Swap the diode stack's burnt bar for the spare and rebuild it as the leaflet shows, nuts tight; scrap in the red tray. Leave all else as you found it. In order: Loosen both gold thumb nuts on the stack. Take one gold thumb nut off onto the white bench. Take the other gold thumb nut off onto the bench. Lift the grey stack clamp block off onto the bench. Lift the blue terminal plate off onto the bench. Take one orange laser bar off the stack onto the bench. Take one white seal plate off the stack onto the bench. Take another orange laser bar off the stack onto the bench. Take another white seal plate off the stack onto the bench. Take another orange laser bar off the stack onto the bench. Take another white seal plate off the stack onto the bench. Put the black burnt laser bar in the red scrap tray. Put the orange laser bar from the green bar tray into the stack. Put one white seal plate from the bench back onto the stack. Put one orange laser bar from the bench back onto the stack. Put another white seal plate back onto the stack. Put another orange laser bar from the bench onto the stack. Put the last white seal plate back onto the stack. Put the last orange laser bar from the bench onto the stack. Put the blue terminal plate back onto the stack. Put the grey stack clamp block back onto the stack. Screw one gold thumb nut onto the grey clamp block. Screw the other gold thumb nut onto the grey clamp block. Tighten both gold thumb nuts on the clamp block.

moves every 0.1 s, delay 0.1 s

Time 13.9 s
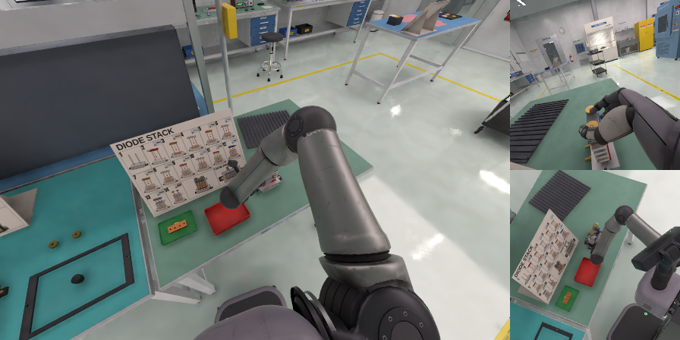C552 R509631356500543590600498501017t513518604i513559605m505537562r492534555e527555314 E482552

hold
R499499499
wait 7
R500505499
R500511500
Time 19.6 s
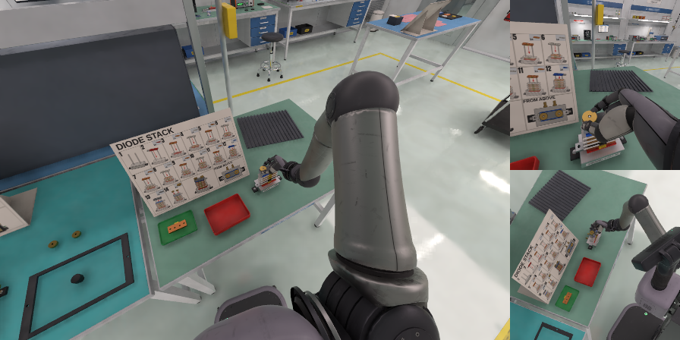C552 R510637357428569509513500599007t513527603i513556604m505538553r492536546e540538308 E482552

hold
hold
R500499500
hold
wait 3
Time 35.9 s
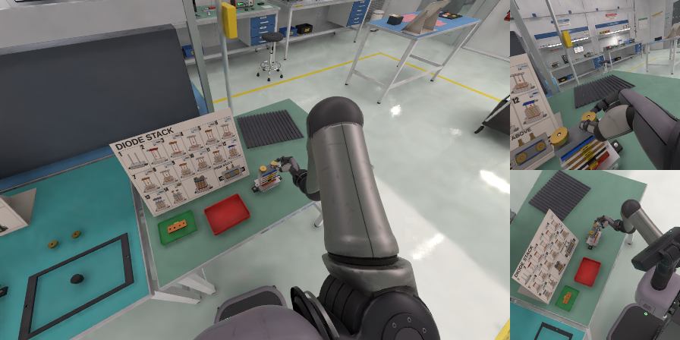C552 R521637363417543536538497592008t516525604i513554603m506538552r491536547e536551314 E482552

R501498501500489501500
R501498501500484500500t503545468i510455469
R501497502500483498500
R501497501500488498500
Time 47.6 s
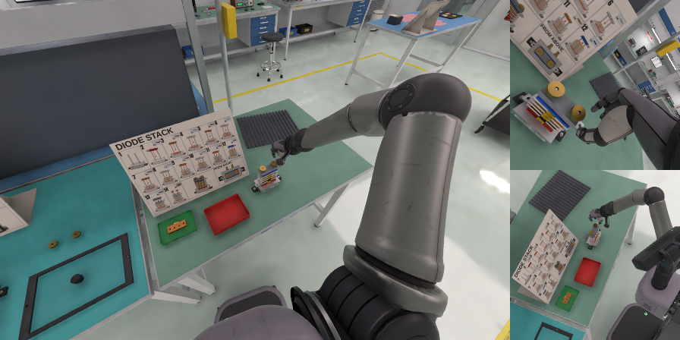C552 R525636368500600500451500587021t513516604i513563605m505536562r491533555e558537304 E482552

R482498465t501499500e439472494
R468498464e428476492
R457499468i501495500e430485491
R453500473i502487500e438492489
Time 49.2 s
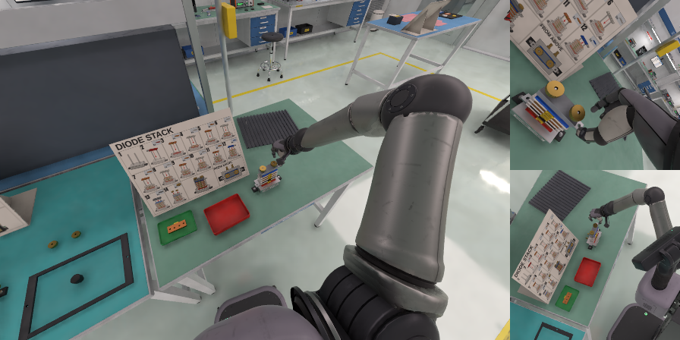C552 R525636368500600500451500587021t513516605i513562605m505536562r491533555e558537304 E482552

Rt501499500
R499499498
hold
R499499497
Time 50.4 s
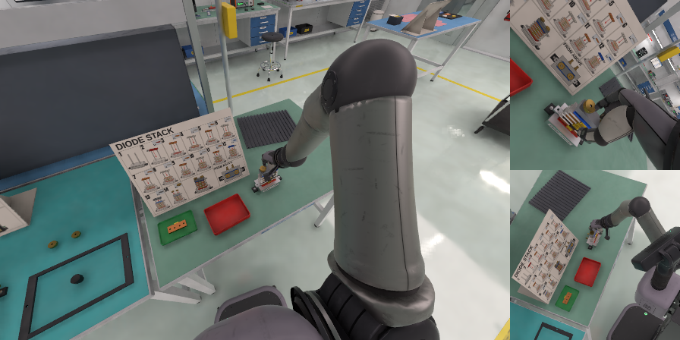C552 R512635354500600501452499588026t513516604i510572606m505536562r491533555e532527299 E482552

R475499512i502489499
R493499525i500498499
R515500533
R532500536
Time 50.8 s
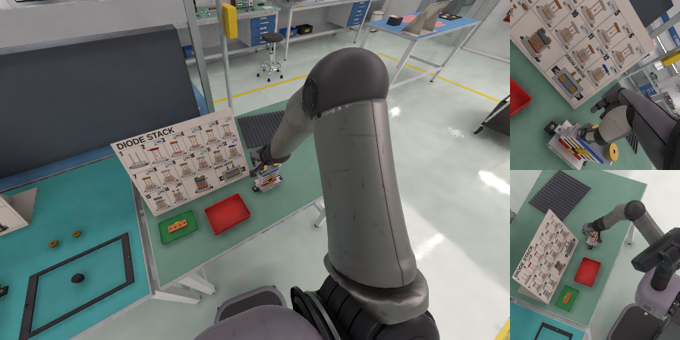C552 R504636359500600500451500587020t513516604i513561605m505536562r491533555e528529301 E482552

R545499531i500501501
R554499526t491507500
R550500515t489514499
R539501498t492506500
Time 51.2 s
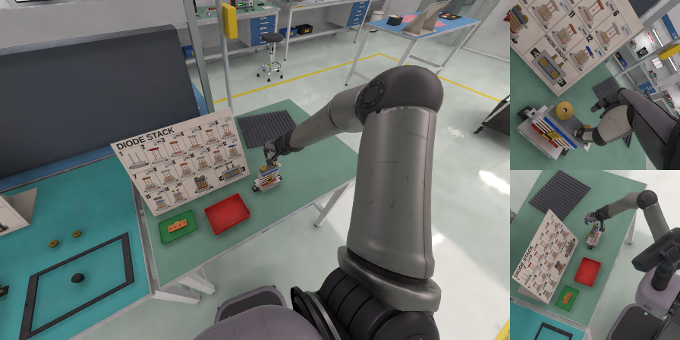C552 R518636368499600499451500587027t523510605i513563606m505536562r491533555e549535305 E482552

R521499485t490510500
R503499472t498502500e479479492
R482498465e449472494
R468498463t501498500e434475493
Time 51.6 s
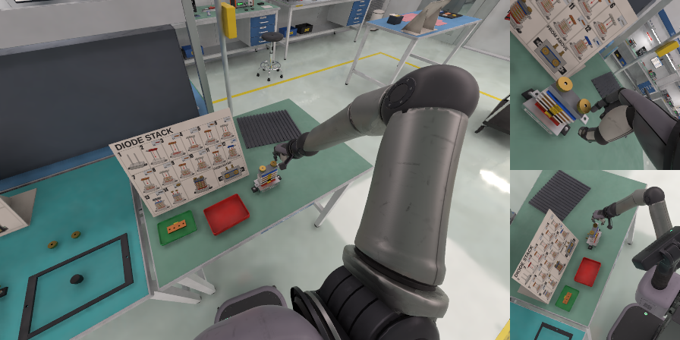C552 R525636363500600500451500587020t512517605i513563606m505536562r491533555e556534302 E482552

R456500467t501499500i501496499e431483493
R451500472i503487499e436491491
R454499487i500495499
R457500499i502494500
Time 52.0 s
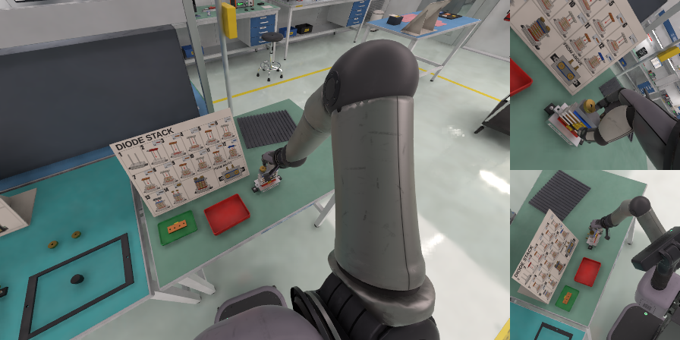C552 R512636354500600501452499588025t513516605i510572605m505536562r491533555e533527299 E482552

R474499512i502489500
R494499525i501498500
R516500533
R532500535i500502500
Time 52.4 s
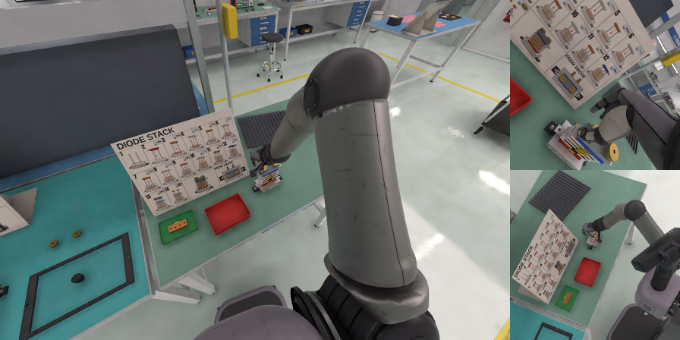C552 R504636359500600500451500587020t513516605i513561605m505536562r491533555e528529301 E482552

R544499531
R553499527t490507500
R549501515t489513499
R540501498t492506499
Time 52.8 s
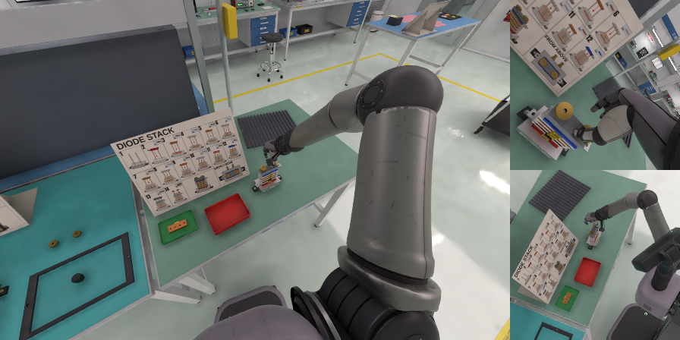C552 R518636368499600499451500587026t524511605i513563605m505536562r491533555e549535305 E482552

R522499485t490509499
R503499472t498503500
R482498465t500499500
R468498464t500499500
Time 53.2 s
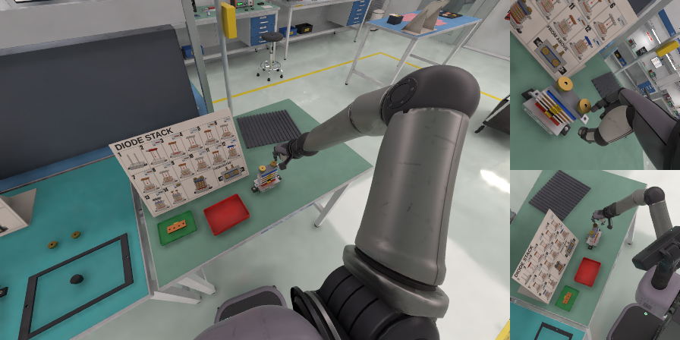C552 R525636362500600500451500587020t512517604i513563605m505536562r491533555e556534302 E482552

R456500467i501496500
R452500472i503487500
R455499487i501495500
R458501499
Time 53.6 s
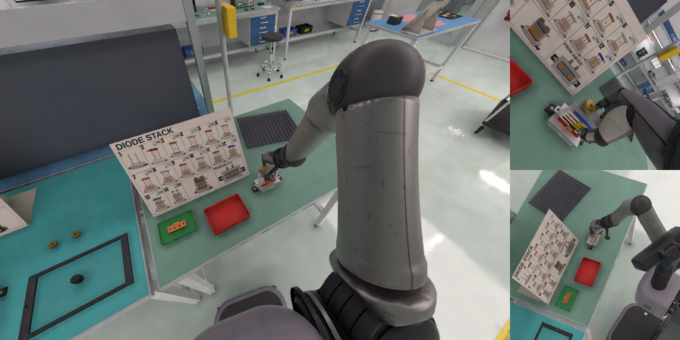C552 R512635354500600501452499588025t512516604i510572605m505536562r491533555e534527300 E482552

R474500512i502489499
R493499525i500498500
R515500533
R532499535i499502500
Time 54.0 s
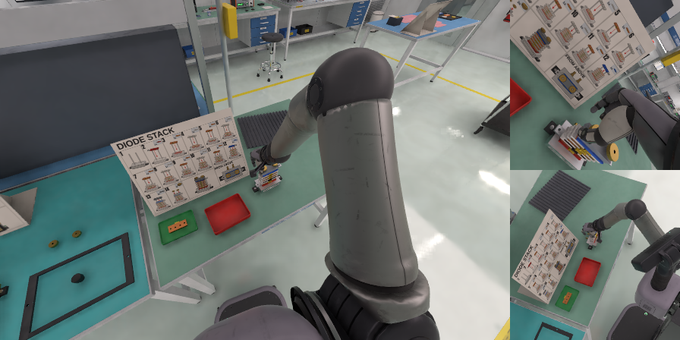C552 R504636359500600500451500587020t512516604i513561605m505536562r491533555e530529301 E482552

R544499531t498501500
R554499527t491507501
R549501515t490513500
R540501498t492506499
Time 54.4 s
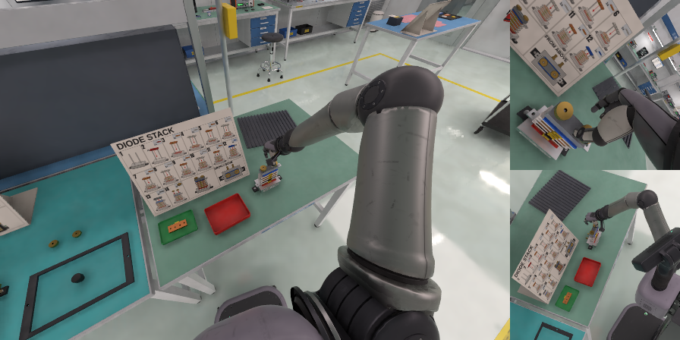C552 R518636368500600499451500587028t523509605i512563605m505536562r491533555e550535305 E482552

R521499484t488510499
R503499472t498503499
R482498465t501499500
R468498464e439475494
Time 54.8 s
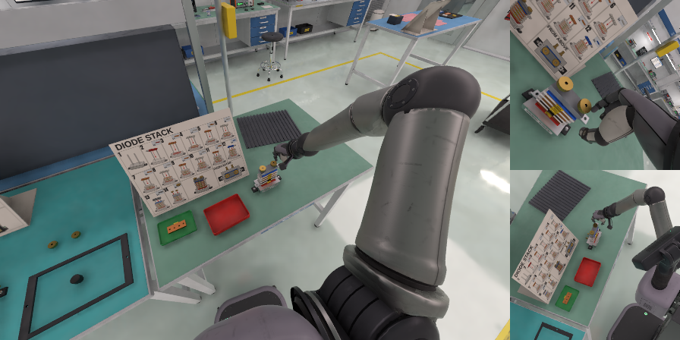C552 R525636363500600500451500587019t511518604i512563605m505536562r491533555e557534302 E482552

R456499468e432481494
R451500472i503487500
R454499487i501495500
R459501499i502492500
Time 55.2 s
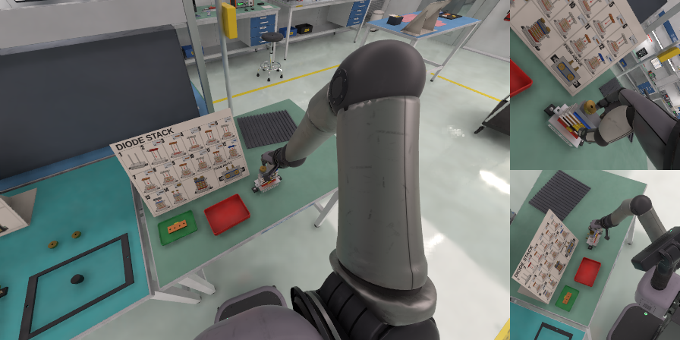C552 R511636354500600501451499587026t512516604i510572605m505536562r491533555e535527300 E482552

R476500513i502490499
R494499525i501498500
R515499533
R531499535i500501500
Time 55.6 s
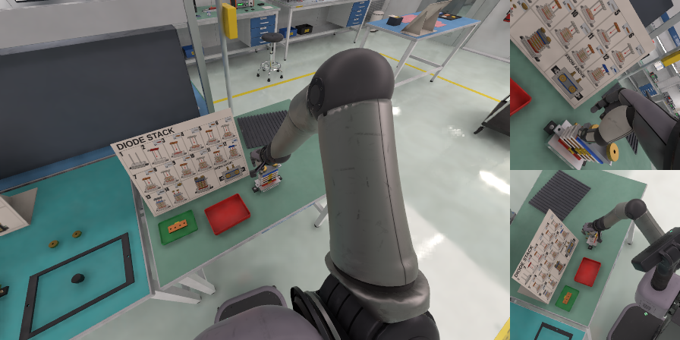C552 R504636359500600500451500587020t512516604i513561605m505536562r491533555e530529302 E482552

R544499531i499501500
R553499526t488508500
R549501514t491512499
R540501498t493506500
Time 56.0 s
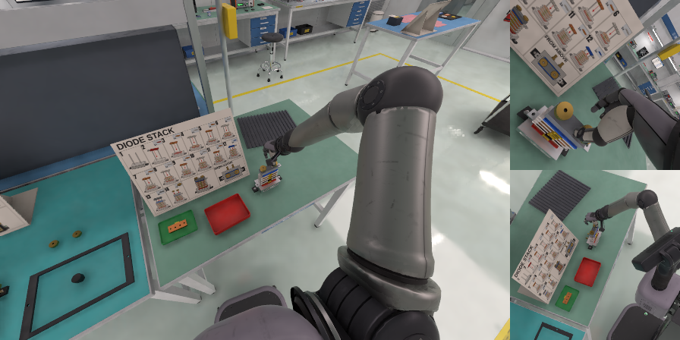C552 R518636368500600499451500587027t522510605i513563605m505536562r491533555e549535305 E482552

R522499485t490510499
R503499472t499503500
R482498465t501500500
R468499464
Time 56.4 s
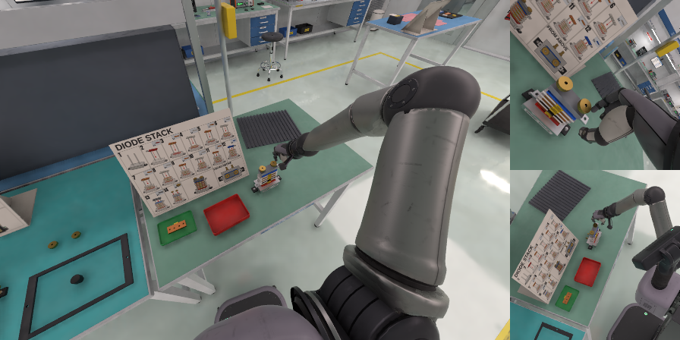C552 R525636362500600500451500587020t511517604i512563605m505536562r491533555e557534302 E482552

R456500468t501499500
R453500473i502488500
R455499488i501496500
R460501499
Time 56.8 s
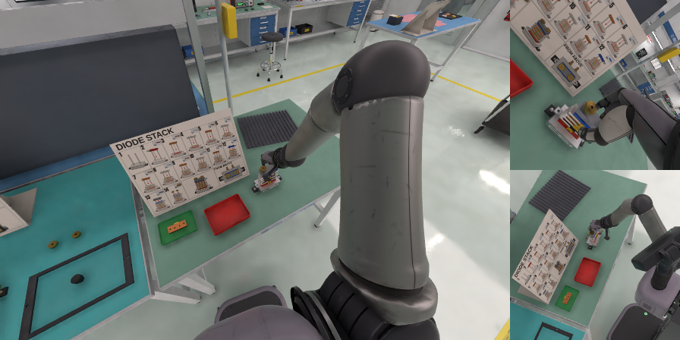C552 R511636354500600501451499587025t512517604i511571605m505536562r491533555e536527300 E482552

R477499513i501491499
R494499525i500498500
R515500533i500501500
R531500535
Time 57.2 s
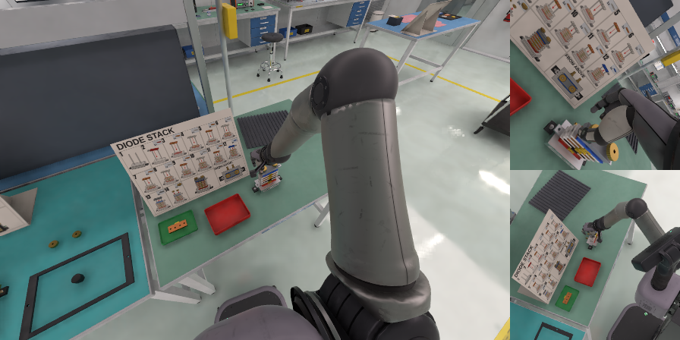C552 R504636357500600500451500587020t512516604i513561605m505536562r491533555e531529302 E482552

R544499531i500501500
R553499527
R548501513t494510499
R540500500t493505500
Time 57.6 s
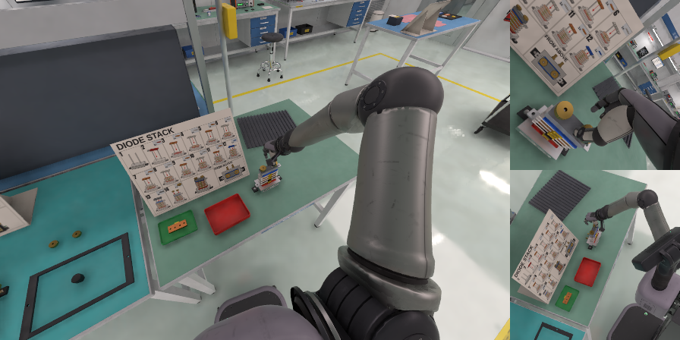C552 R518636368500600499451501587028t522509605i513563605m505536562r491533555e550536305 E482552

R523499496t492510499
Rt499502500
R501499497t501500500
hold
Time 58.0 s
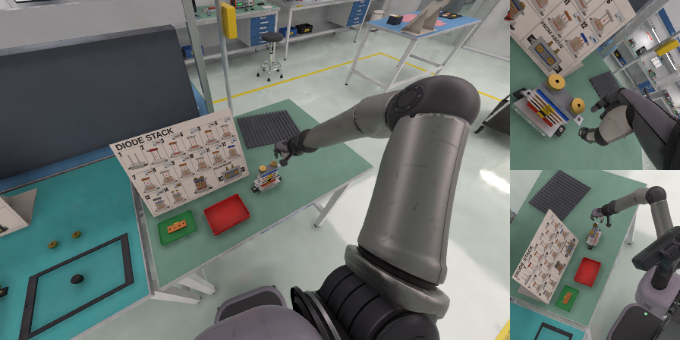C552 R527636368500600500451500587020t511517604i513563605m505536562r491533555e560537303 E482552

Rt501499500
R499499499501501501500
R498494497510506504500t500499500
R498488495521511508500e453477498
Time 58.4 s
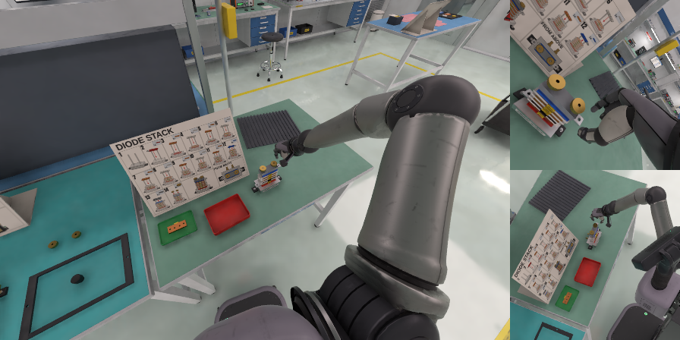C552 R526636367499600501452499588021t512516604i513563605m505536562r491533555e560537303 E482552

R500483495529516510500e458481497
R501483496527529510500e460490499
R502485497520543511500e451495500
R500490497509554515500e444496498
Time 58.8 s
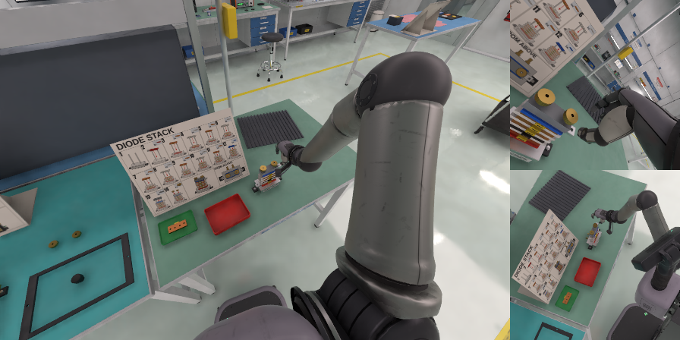C552 R526631367491594532477467591021t512516604i513563605m505536562r491533555e546530303 E482552

R497495496500559519500e445496494
R494499495496560524500e452498492
R493500494497559527500e463501493
R491501494499557524500e481505499
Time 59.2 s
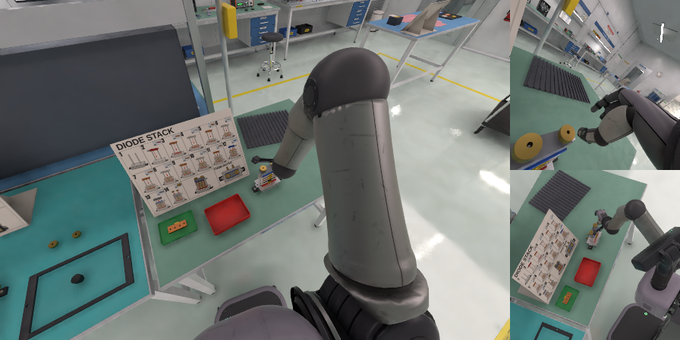C552 R526629367495592539548468582021t512516604i513563605m505536562r491533555e528529301 E482552

R490501495498556519500e493509506
R490501496491556513500e503516514
R489500497482555509500e508526521
R489502496474556509500
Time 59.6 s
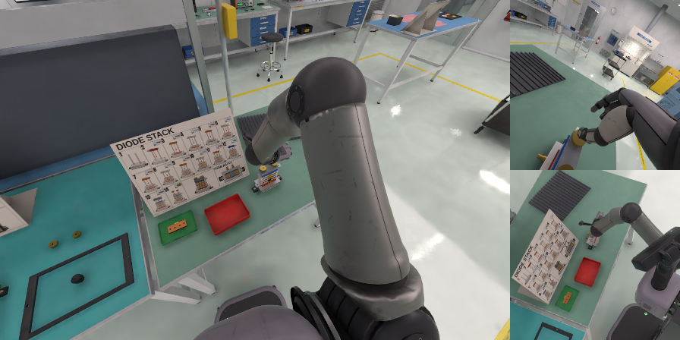C552 R524628366502593537594485531021t512516604i513563605m505536562r491533555e523532302 E482552

R489505496471557512500
R492511496476553513500
R495517497485545511500
R498517498493531506500
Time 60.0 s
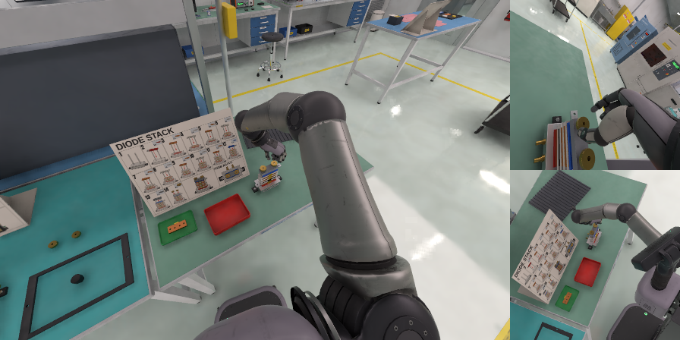C552 R521631364503600504595498468021t512516604i513563605m505536562r491533555e527547311 E482552

R499510498498517502500
hold
hold
hold
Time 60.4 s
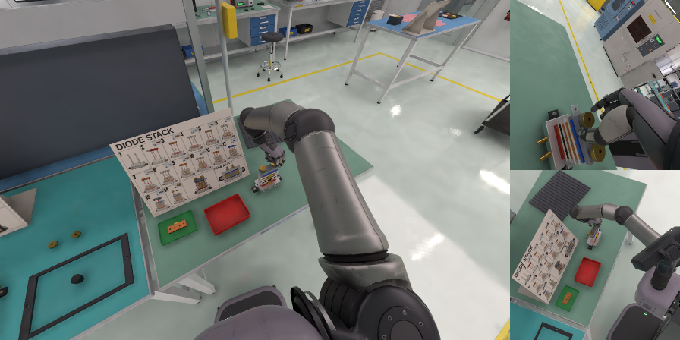C552 R520635364500600500586500449021t512516604i513563605m505536562r491533555e527557315 E482552

hold
Rt500505500i499495500
R500499499
Ri500495500
Rt500504500i500495500
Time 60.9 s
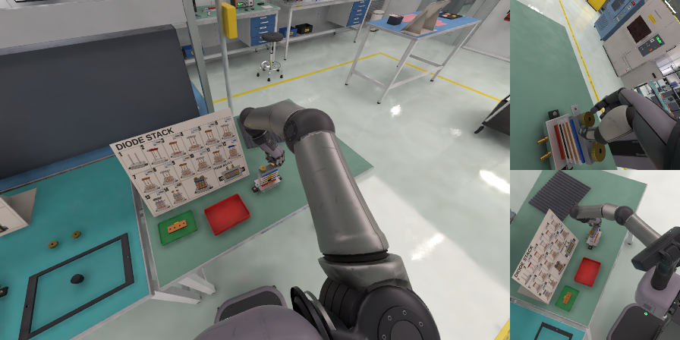C552 R520635364500600500586500449015t512520604i512559605m505536562r491533555e527557315 E482552

Rt500504500i500495500
Rt500504500i500495500
R499499499t501502499i501497499
Rt501506499i502493498m500500499r500500499
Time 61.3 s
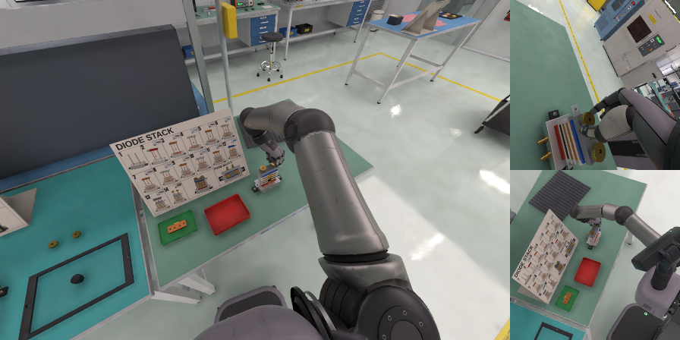C552 R520635364500600500586500449012t512522605i512556606m505536562r491533555e527557315 E482552

Rt501511497i502489496m500500497r500500497
hold
Rt501511497i501489497m500500497
Rm500500497r500500498
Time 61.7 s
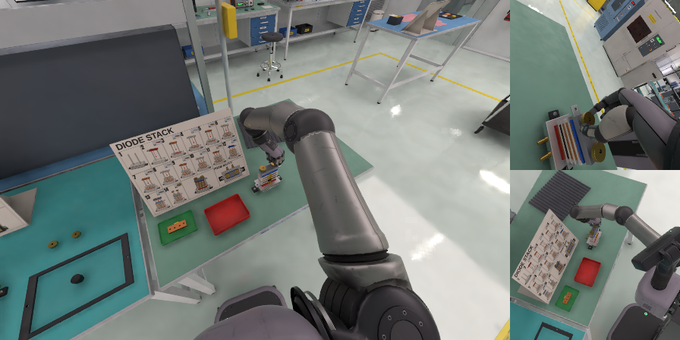C552 R520635364500600500586500449010t512523604i513555605m505536559r491534552e527557315 E482552

R500499500500489500500r500500498
R500499500500471500500m500500497r500500498
R500499499500455500500r500501498
R499499499500446500500e506464488
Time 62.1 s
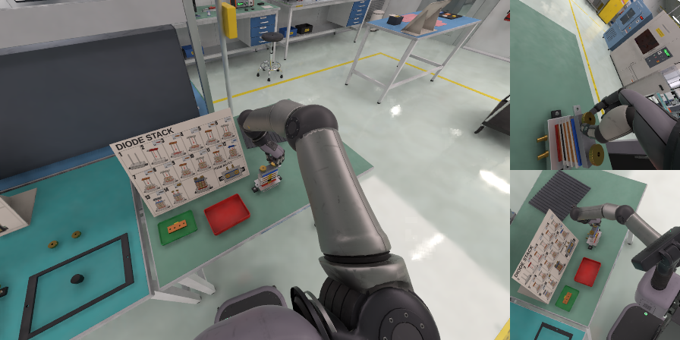C552 R521635364500600500592500461010t512523604i513555605m505537557r491534551e527555314 E482552

R499499499500443500500m500500498r500501498
R499499499500443500500
R500499499500443500500
R500499499500444500500t503510497m500501499r500501499
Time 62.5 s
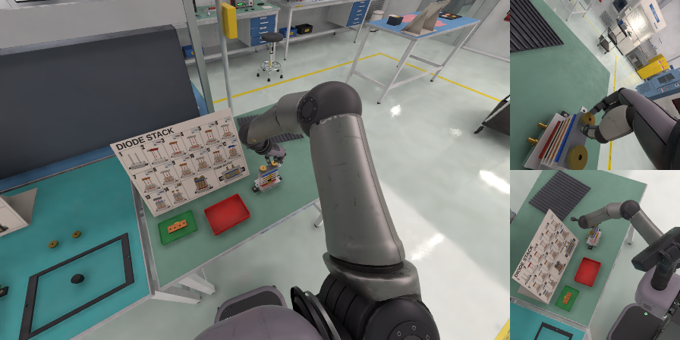C552 R521635364500600500594500535010t512523604i513555605m505537554r491535548e530542310 E482552

R500499499500444500500e519477487
R499499499500444500500
R499496498500452500500
R499490498499468500500
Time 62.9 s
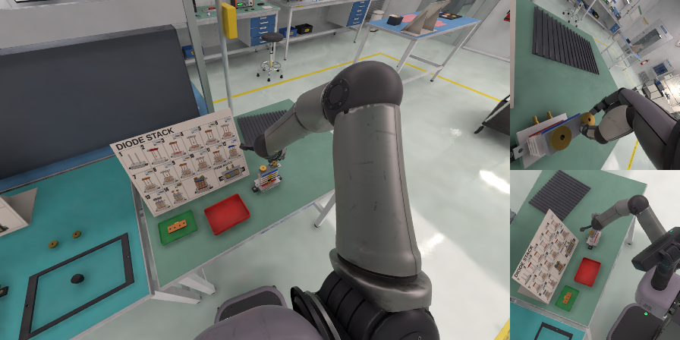C552 R521635364500600501550499587011t513522604i513554605m505537553r491536547e537534306 E482552

R501486494500483500500
R504484487500491500500
R510488476500494500500
R517496463
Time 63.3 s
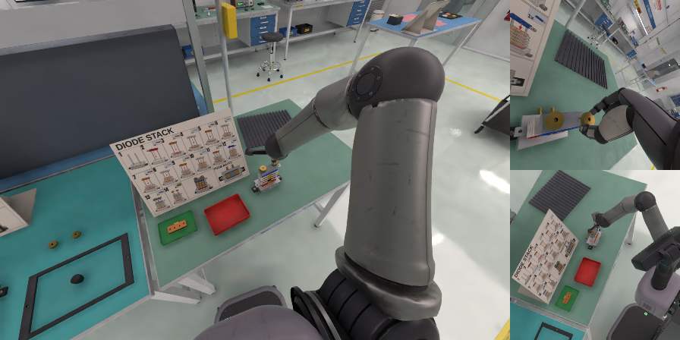C552 R522631361500600500529500596011t513522604i513554605m505537553r491536547e543529301 E482552

R521508456
R522520455
R519531461e531519508
R514541470e526531517
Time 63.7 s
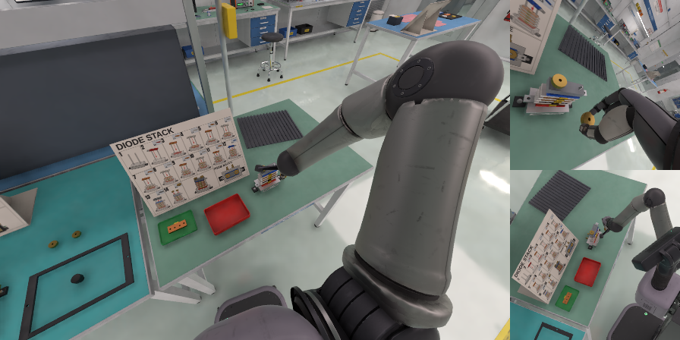C552 R529634347500600500527500596011t513522604i513554605m505537553r491536547e551526298 E482552

R510549478
R507553483
R506550486
R505542489
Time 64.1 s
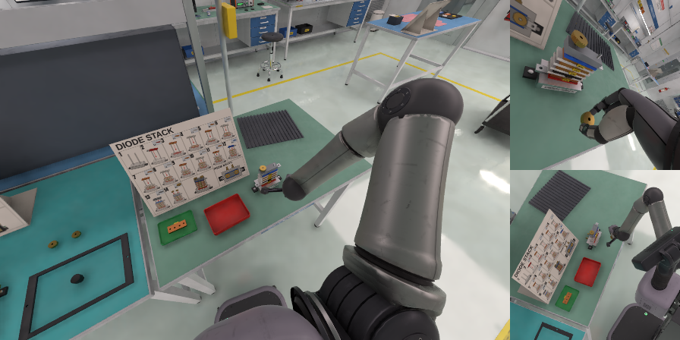C552 R533652339500600500527500596011t514522604i513554605m505537553r491536547e558539305 E482552

R503532493t500511497m500500499r500501499
R501524496
R500516498
hold
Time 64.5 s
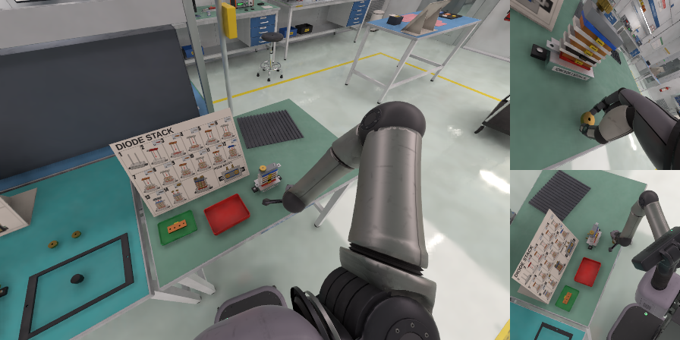C552 R534663337500600500527500596011t513523604i513554605m505537552r491537547e559551311 E482552

hold
hold
Rt501508498i501493498
Rt500503500i500497500
Rt500499500i500501500
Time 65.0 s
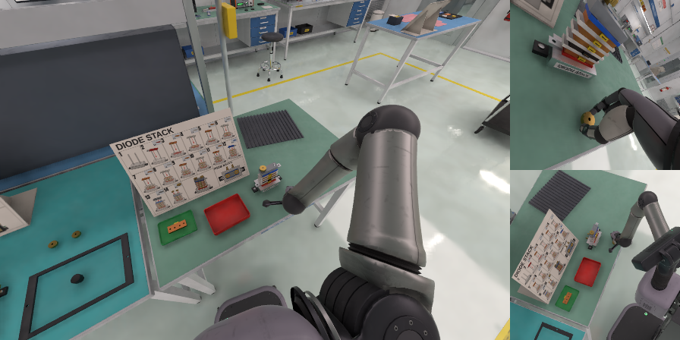C552 R534665337500600500527500596011t513522604i513554605m505537552r491537547e559553311 E482552

Rt500498500i500502500
Rt500497500i500503500
Rt500496500i500504500
Rt500495500i500506500m500499504r500499504
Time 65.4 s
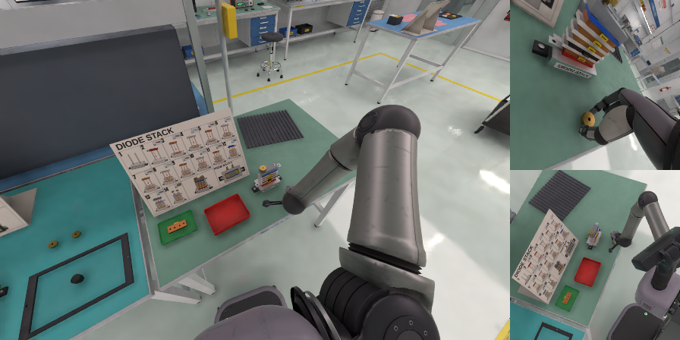C552 R534665337500600500527500596015t513520604i513557605m505537552r491537547e559553311 E482552

Rt500497500m500500506
Rm500501506r500499504
Rm500500505r500499504
R499498500500501500500i500501500m500499504r500499504
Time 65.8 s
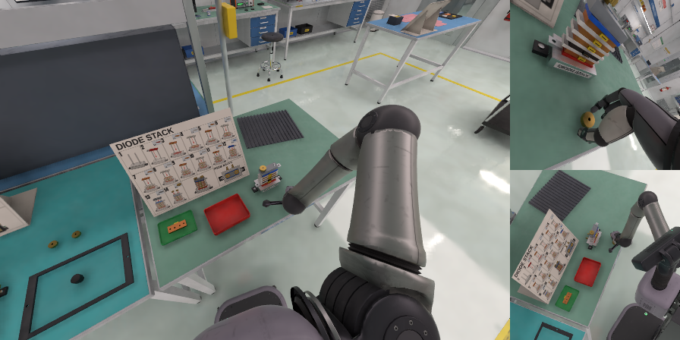C552 R534665337500600500527500596021t513516604i513562605m505538558r491535551e559553311 E482552

R497488502500508500500m500499503r500499504
R494475504500516500500m500500502e494482495
R490459507500526500500e488472492
R488448508500534500500e486465488
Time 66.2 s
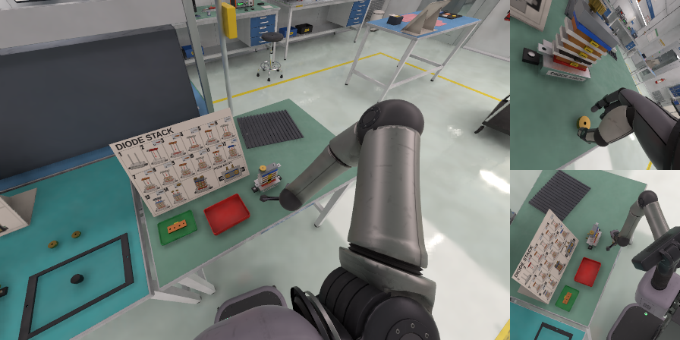C552 R533659338500600500538500592021t513516604i513563605m505537562r491534555e557550311 E482552

R487441509500538500500e485464486
R486440510500541499500e486468486
R483444513500544499500
R477451517500549500500
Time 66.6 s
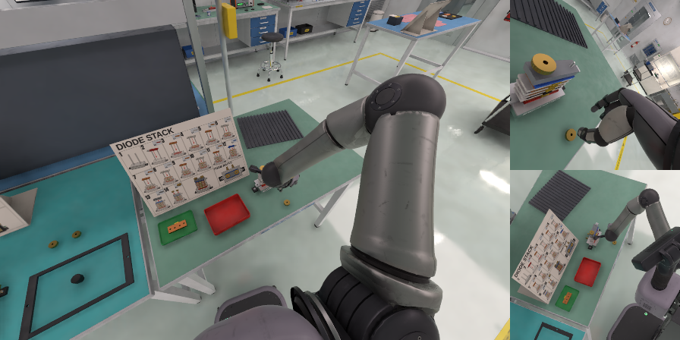C552 R529640342500600501576499565021t513516604i513563605m505537562r491534555e553538306 E482552

R467467525500554500500
R459484530499558500500
R456500531499559501500
R460508528499557501500
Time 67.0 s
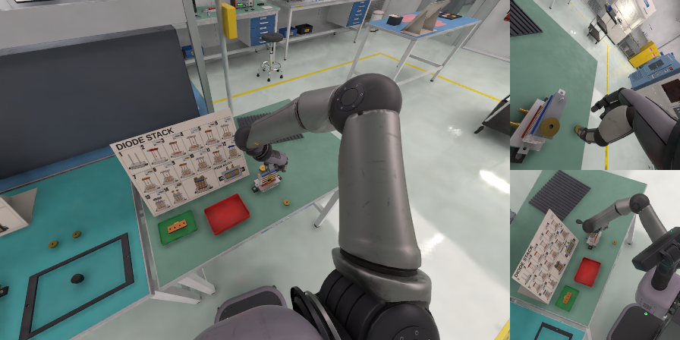C552 R518629352501600501600499504021t513516604i513563605m505537562r491534555e541539309 E482552

R473514518500547501500
R487517508500534501500
R496512502501519500500
R500506500
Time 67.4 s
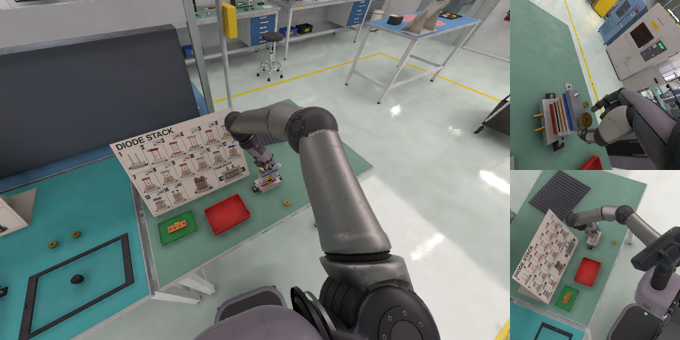C552 R510634357500600499588500452021t513516604i513563605m505537562r491534555e528556314 E482552

hold
hold
hold
hold
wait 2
